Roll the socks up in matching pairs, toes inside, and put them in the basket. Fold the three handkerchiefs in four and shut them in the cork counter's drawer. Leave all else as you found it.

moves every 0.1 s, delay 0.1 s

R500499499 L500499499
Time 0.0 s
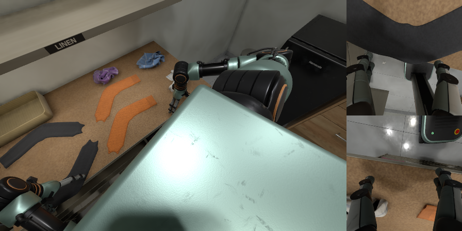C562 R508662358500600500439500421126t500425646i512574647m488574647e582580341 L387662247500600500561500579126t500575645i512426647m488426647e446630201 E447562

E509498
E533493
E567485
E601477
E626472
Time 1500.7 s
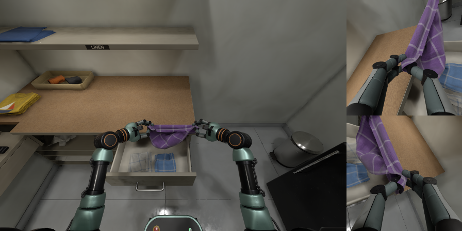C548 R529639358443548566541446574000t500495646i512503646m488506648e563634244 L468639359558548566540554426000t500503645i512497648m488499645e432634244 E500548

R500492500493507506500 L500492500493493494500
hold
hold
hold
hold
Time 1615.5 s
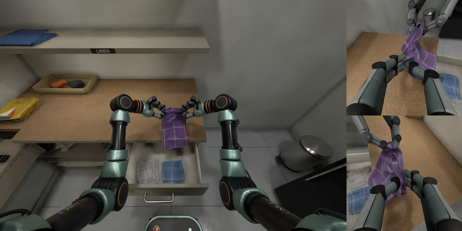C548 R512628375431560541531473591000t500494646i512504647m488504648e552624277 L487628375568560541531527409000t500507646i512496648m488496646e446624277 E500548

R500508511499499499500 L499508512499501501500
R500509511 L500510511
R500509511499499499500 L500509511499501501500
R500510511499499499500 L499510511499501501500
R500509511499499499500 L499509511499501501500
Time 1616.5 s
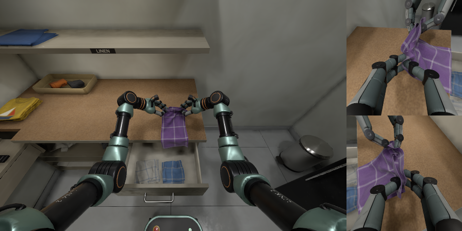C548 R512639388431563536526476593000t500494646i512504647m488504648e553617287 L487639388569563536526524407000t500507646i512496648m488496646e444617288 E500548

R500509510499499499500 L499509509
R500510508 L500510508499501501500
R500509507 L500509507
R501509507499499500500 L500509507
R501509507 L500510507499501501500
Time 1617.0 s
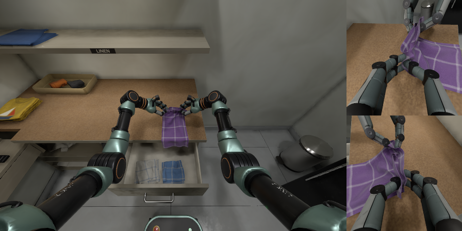C548 R512645393431565533524477594000t500494646i512504647m488504648e554612293 L487645393569565533524523406000t500507646i512496648m488496646e444612293 E500548

R501509507499499499500 L500509508
R500510507 L499509508
R500508507 L499509506499500501500
R500505503500500499500 L499505503
L500501500
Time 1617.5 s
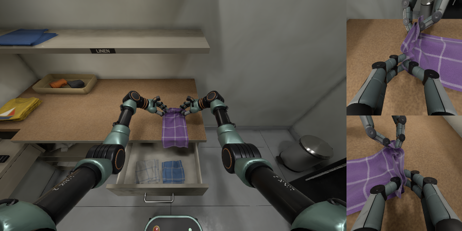C548 R512650397431566531523479595000t500494646i512504647m488504648e554606298 L487650397568566531522521405000t500507646i512496648m488496647e443607298 E500548

hold
hold
hold
hold
hold
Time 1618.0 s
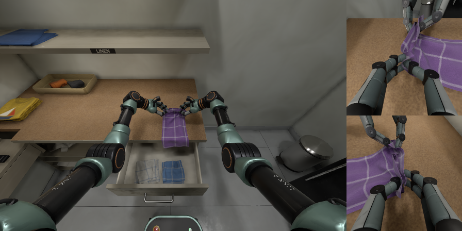C548 R512651397432566531523479595000t500494646i512504647m488504648e554606299 L487651397568566531522521405000t500507646i512496648m488496647e443606299 E500548

R501498498
hold
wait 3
R500499500 L500499500
R500499502 L500499502
R500499503 L499500504
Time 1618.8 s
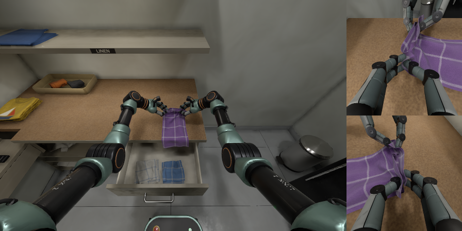C548 R512651397432566531523479595000t500494646i512504647m488504648e554606299 L487651397568566531522521405000t500507646i512496648m488496647e443606299 E500548

R500499502501499500500 L499500502501501500500
R501497497504498499500 L499497497504503501500
R501495491507496498500 L500495490507504502500
R501494486509494498500 L500494486509505503500
R500493486509494498500 L500494486510506503500t500485493i500513494m500509496
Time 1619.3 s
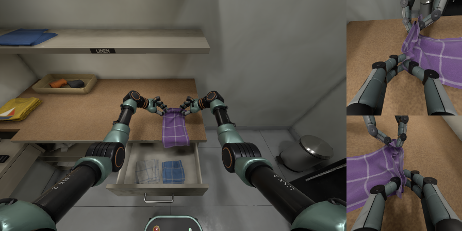C548 R512650396432565533518472594000t500494646i512504647m488504648e554609296 L487650396568565532518528406000t500507646i512496648m488496647e443609296 E500548

R500494487509495497500 L500494487510506502500t500483491i500515493m500511494
R500495488509494497500 L500495488509506502500t500481489i500516491m500513493
R500495487509494498500 L499495488509506503500t500478488i500518490m500515492
R501494487509494498500 L499494488509505503500t500480489i500517491m500514493
R501494487510494498500 L500495487509505503500t500483491i500514493m500511494
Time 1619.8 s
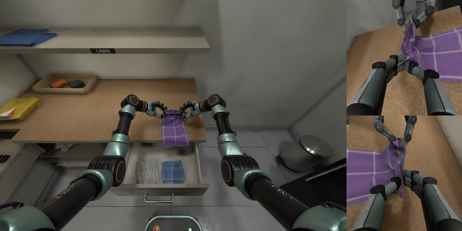C548 R512648391431563536508458590000t500494646i512504647m488504648e554615290 L487648391569563536507543410000t500506646i512497647m488496646e444615290 E500548

R501494487509495498500 L500494487509505502500t500481490i500516492m500513494
R501495488507497498500 L499495488507504501500t500479488i500518491m500515492
R500496489506499499500 L499496489506502501500t500476486i500520489m500517491
R500496489505499500500 L499496489505500500500t500474484i500522488m500519490
R500496488505500500500 L499496489505500500500
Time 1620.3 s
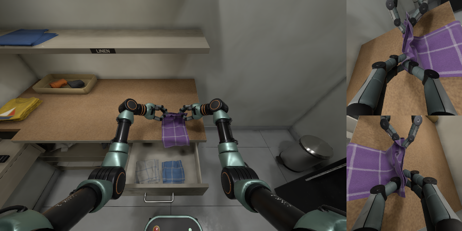C548 R512646385431560541500444583000t500494646i512504647m488504648e554622281 L487645385569560540500556417000t500506646i512497647m488496646e444622281 E500548

R501495489505500500500 L499496489505500500500
R500496489505500500500 L499496489505500500500
R500496490505500500500 L500496489505500500500
R500496489505500501500 L500496490505500500500
R500496489505500501500 L499496490505500500500
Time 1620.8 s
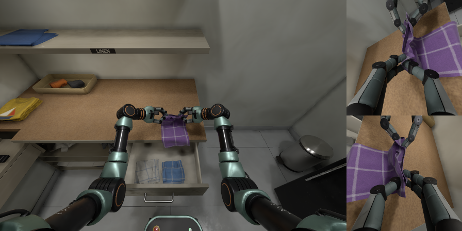C548 R512644380431556545500438578000t500494646i512504647m488504648e553625275 L486644380570556545500563422000t500506646i512497647m488496646e444625276 E500548

R501496489505500500500 L499497489504500500500
R500499490504499500500 L499500490504500500500
R500503491503499500500 L499504491504500500500
R500505491503499501500 L499506492503500500500
R500506491503499501500 L499506491503501499500
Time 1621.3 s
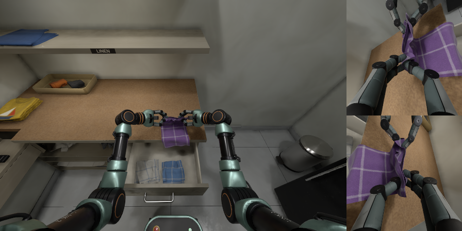C548 R512644376430553549500432573000t500494646i512504647m488504648e553628269 L486644376570552549500568427000t500506646i512497647m488496646e445628269 E500548

R501506491504499501500 L499505491503501499500
R501505491504500501500 L499505491503500500500i500521488
R501505491503500500500 L500505491503500500500
R500505491503499500500 L500506491504501499500
R500505491503499501500 L499506491504501499500
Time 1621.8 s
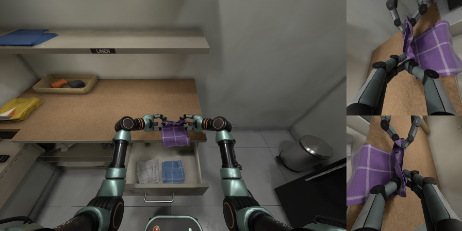C548 R511647372429549551500428569000t500494646i512504647m488504648e553631263 L486647372571549551500572431000t500506646i512497647m488496646e444631263 E500548

R500506491503499501500 L499506491503501500500
R501505491504500500500 L499505491503500500500
R501505490504499500500 L500505492503500499500
R500505491503499501500 L500505491503501499500
R500506492502499501500 L499505492503501500500
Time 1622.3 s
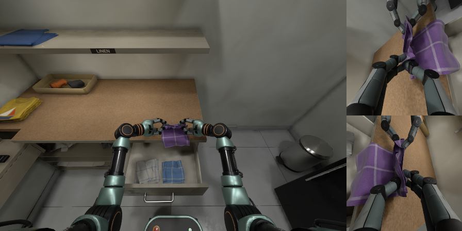C548 R511651367428545553500423564000t500494646i512504647m488504648e553632256 L486651367572545553500576435000t500506646i512497647m488496646e443633256 E500548

R501506492 L499506492
R501506491502499500500 L500506492502500499500t500477486i500519490m500516491
R501505491503499500500 L500505492502501499500t500475485i500520489m500517490
R501505492 L499505492502501500500t500474484i500521488m500518490
R500505492502500501500 L499505492502501500500
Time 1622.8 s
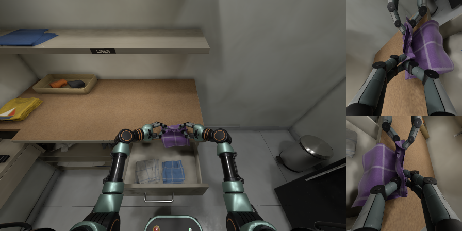C548 R511654364427542554500421562000t500494646i512504647m488504648e554633253 L486654364573542554500579438000t500506646i512497647m488496646e443633253 E500548

R500505492502500501500 L499506492502500500500
R501505491502499501500 L500506492502500499500
R501505491502499500500 L500505492503500499500
R501505492503499500500 L500505492503501500500
R500505492 L499505492502501500500
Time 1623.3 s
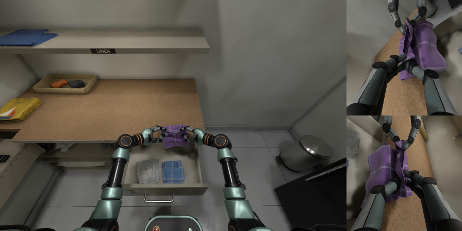C548 R511657360426540555500419559000t500494646i512504647m488504648e554634248 L486657360574540555500581441000t500506646i512497647m488496646e442634249 E500548

R500505492502499501500 L499504493
R500502493 L499503493502501499500
R501503493502499501500 L500503493
R501503493 L500504492502501500500
R501503493501499500500 L500502493
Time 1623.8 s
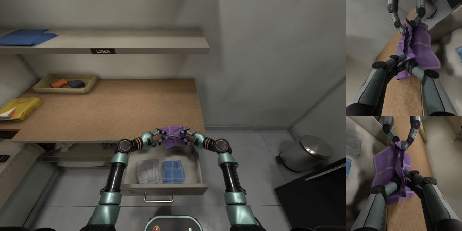C548 R511659357425537555500417556000t500494646i512504647m488504648e555634245 L486659357575537555500583444000t500506646i512497647m488496646e442634245 E500548

R500502493502499500500 L499502493501501500500
R500502492502499501500 L499503493502501499500t500477486i500519490m500516491
R500502492 L500503493t500475485i500520489m500517490
R501502493501499500500 L500503493t500474484i500521489m500518490
R501502494502499500500 L500502494502501500500
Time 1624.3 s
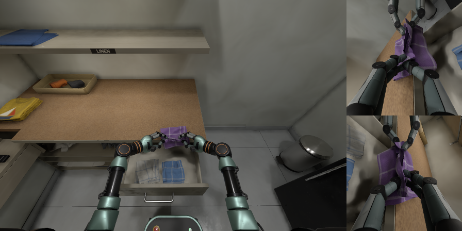C548 R511661353424535555500416554000t500494646i512503647m488504648e556635241 L486661353576535554500584446000t500506646i512497647m488496646e441635242 E500548

R501502495 Lt500477486i500519490m500517491
L499500498t500475485i500520489
R500499499 Lt500474484i500521489m500518490
hold
hold
hold
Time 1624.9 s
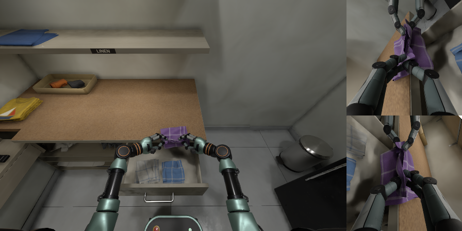C548 R511662352424534555500415553000t500494646i512503647m488504648e556635240 L486662352577534554499585447000t500506646i512497647m488496646e441635241 E500548

R501499497 L500500497
R501500496 L501501496
R502501495 L501501496
R502500496 L501500496
R502500496 L501500496t500479488i500517491m500514492
R502500495 L501500496m500515492
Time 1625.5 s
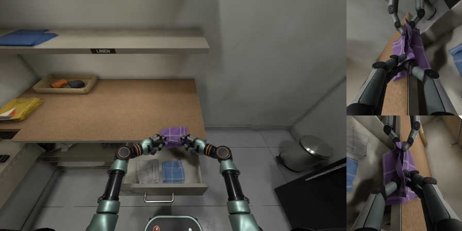C548 R512663350424534555500415553000t500494646i512503647m488504648e556635239 L486663351577534554499585447000t500506646i512498647m488496646e441635240 E500548

R502501495 L501501495t500480489i500516492m500514493
R502501495 L501501495t500479488i500517491m500515492
Lt500476486i500519490m500517491
Lt500474484i500521489m500518490
hold
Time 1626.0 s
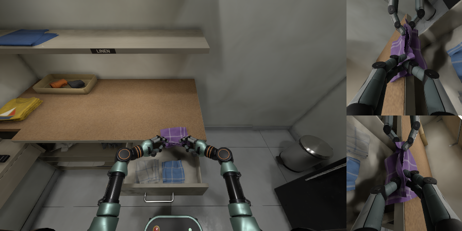C548 R512663349424534555500415553000t500494646i512503647m488504648e557635238 L487663349577534554499585447000t500506646i512497647m488496646e442635238 E500548

hold
Rm500476487
Rt500519488i500487492m500484491 Lt500482489i500513492m500511493
Rt500498496i500507498m500505497 L499499499t500503497i500493498m500493499
Rt500481499i500521500m500520499 Lt500521500i500476500m500481500
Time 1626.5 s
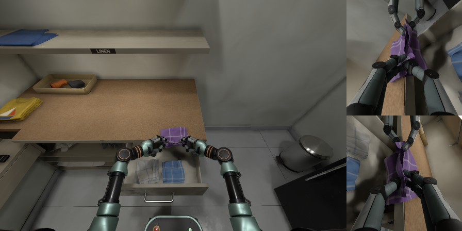C548 R512663349424534555500415553000t500494646i512504647m488505648e557635238 L487663349577534554499585447000t500506645i512497647m488496646e442635238 E500548

Rt500477500i500521500m500519499 Lt500524501m500478501
Rt500476501i500522500m500523500 Lt500522501i500477501m500478501
Rt500488500i500512500m500513500 Lt500510500i500489500m500488501
Ri500506500 Lm500494500
Rm500502500
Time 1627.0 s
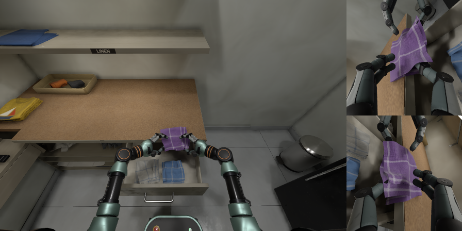C548 R512663349424534555500415553044t500469645i512529646m488529646e557635238 L487663349577534554499585447043t500531646i512470647m488471647e441635238 E500548

R501499499 L500499498
R501499498t500501500
R501499498 L499499498
hold
R501499499 L499499499
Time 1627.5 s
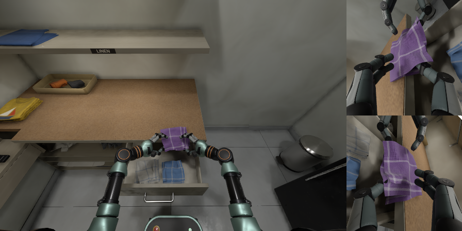C548 R513663348424534555500415553044t500469645i512530646m488530646e557635237 L487663349577534554499585447044t500531646i512470647m488470647e441635238 E500548

L499499499
R501499498 L499499499
L499499498
R501499499 L499499498
R501499499 L499499499
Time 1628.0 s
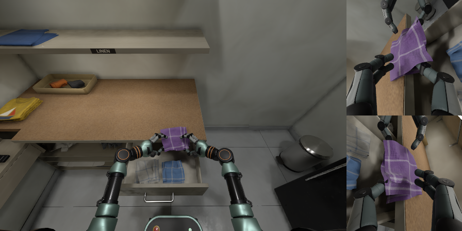C548 R513664348424534555500415553044t500469645i512530646m488530646e558635237 L486663348577534554499585447044t500531646i512470647m488470647e441635237 E500548

R503499499 L497499499
R505499498 L495500499
R507499498501500500500 L494500498
R507500498 L494500498501500500500
R506500498501500500500 L495500498
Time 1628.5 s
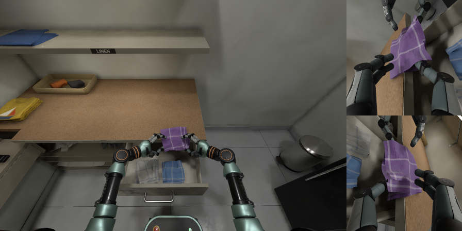C548 R515663348424534555500415553044t500469645i512530646m488530646e560635236 L484664348577534554499585447044t500531646i512470647m488470647e439635237 E500548

R506500499 L495500498
R507500499501500500500 L494500498501500500500
R507500499 L494500499
R506500498501500500500 L494500499501500500500
R506500498501500500500 L494499499
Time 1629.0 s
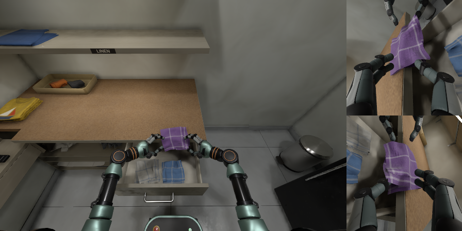C548 R519664347424533555500414551044t500469645i512530646m488530646e564635236 L481664348577533555499586449044t500531646i512470647m488470647e435635237 E500548

R507500498501500500500 L494500498501500500500
R507500498501500500500 L494500498
R509500498 L493501498501500500500
R511501498501500500500 L491501498
R513501499502500500500 L490501498502500500500
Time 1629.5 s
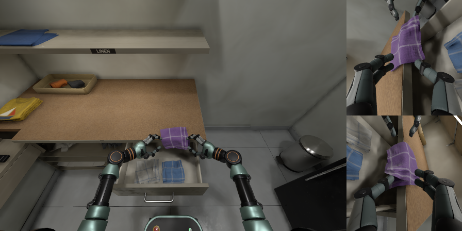C548 R522664347424532556500414550044t500469645i512530646m488530646e567634236 L478664347577533555499586450044t500531646i512470647m488470647e433635236 E500548

R514501499 L490501499
R514501499 L490500499
R514501498501500500500 L490500499501500500500
R513501498502500500500 L490501498502500500500
R513501499 L490501498
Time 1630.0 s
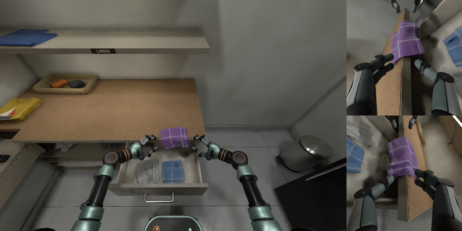C548 R530665347424531556500413548044t500469645i512530646m488530646e573633235 L473665347577532556499587452044t500531646i512470647m488470647e428634236 E500548

R509500499 L493501499
hold
hold
hold
L500498499
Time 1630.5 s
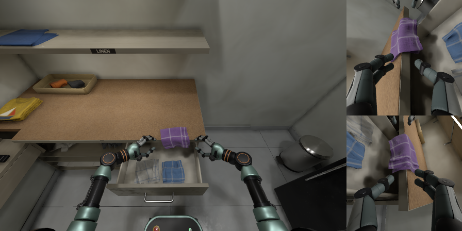C548 R533666346424530557500412547044t500469645i512530646m488530646e577632235 L470666347577531556499588453044t500531646i512470647m488470647e425634236 E500548

hold
R499500500
hold
hold
hold
R499501499507499497500t500493500i500507500m500507500 L502501500507500503500t500507500i500493500m500493500
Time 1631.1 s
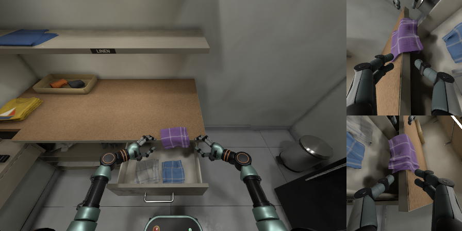C548 R533666347424530557500412547044t500469645i512530646m488530646e576633235 L470666347577531556499588453044t500531646i512470647m488470647e425634236 E500548

R498502500513498493500t500484500i500516500m500515500 L504503501513501506500t500515500i500485500m500485500
R497503501515498492500m500515500 L505504500515502508500t500515500i500485500m500485500
R497503502515498492500t500490500m500510500 L504503501515502509500m500490500
R497504501515498492500 L504503501515502509500t500504500
R497503502514498492500 L505503502514502508500
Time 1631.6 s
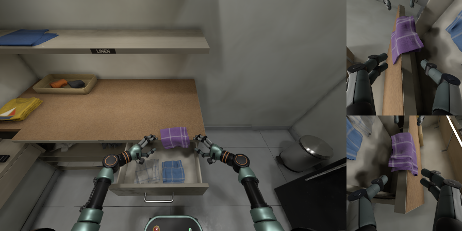C548 R532667347425527560489405529073t500454645i512544646m488544646e574633235 L472667348575527560489595471073t500546646i512456647m488456647e428634235 E500548

R496501505509499495500 L506502505509502505500
R494499509504500498500 L506500509
R493499511 L506498512501500500500
R494499512 L507499512
R494499512 L507499511
